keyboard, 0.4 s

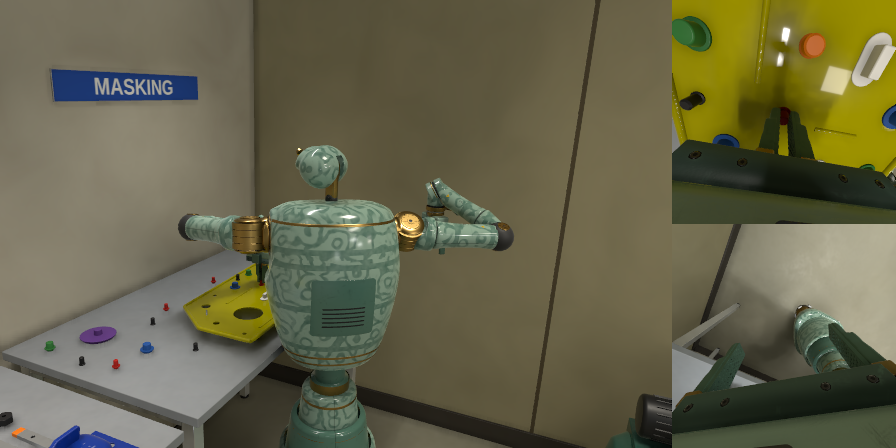R 375 553 1794, 1 100 -1, 37 -1 -93, 110. L -262 727 1856, 1 100 0, 91 -1 -41, 12. Base. Camera 794, 1 26 97, 100 -3 0

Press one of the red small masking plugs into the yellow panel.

L> a1 r10 z22
